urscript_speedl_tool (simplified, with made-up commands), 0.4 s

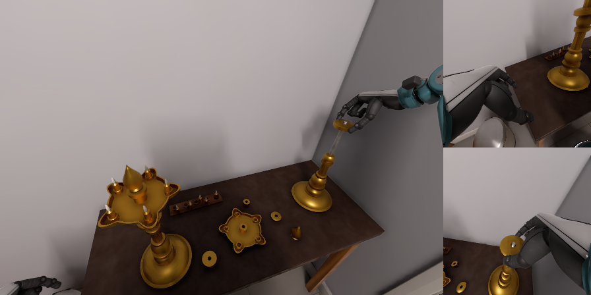R 381 293 497, -50 86 -2, -5 0 100, 34, tips 15 13 124, 15 78 125, 6 45 63. L -382 527 106, 47 87 14, 28 0 -96, 48, tips 15 -4 125, 15 -90 126, 6 -44 74. Base. Head -18 38. Camera 652, 0 62 79, 100 0 0

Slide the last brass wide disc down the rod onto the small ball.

right: speedl(in_tool([-0.082, 0.001, 0.146, 0.00, 0.00, 0.00]), a=5)
right: rq_move(205)
right: set_thumb([0.000, 0.000, 0.000])
right: set_index([0.000, 0.000, 0.000])
right: set_middle([0.000, 0.000, 0.000])
left: speedl(in_tool([0.000, 0.000, 0.000, 0.00, 0.00, 0.00]), a=5)
left: rq_move(128)
left: set_thumb([0.000, 0.000, 0.000])
left: set_index([0.000, 0.000, 0.000])
left: set_middle([0.000, 0.000, 0.000])
set_base([0.000, 0.000, 0.000])
set_head([0.00, 0.00])
